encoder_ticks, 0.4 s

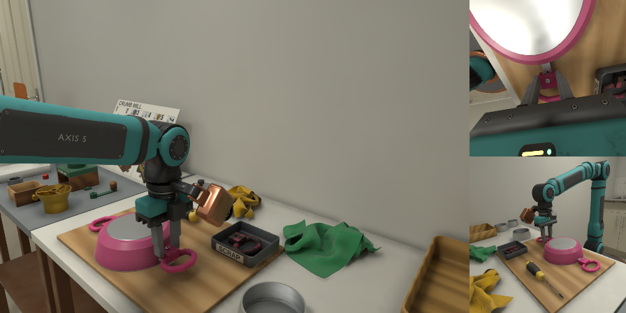R joints -18 -6 112 0 75 95, 556 162 61, 0 0 -100, 97 23 0, 32. Camera 308 -393 440, 58 76 -29, 80 -60 2
1841,1974,3318,2047,2899,3125,32

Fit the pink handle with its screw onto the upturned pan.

1842,1977,3330,2049,2883,3115,28
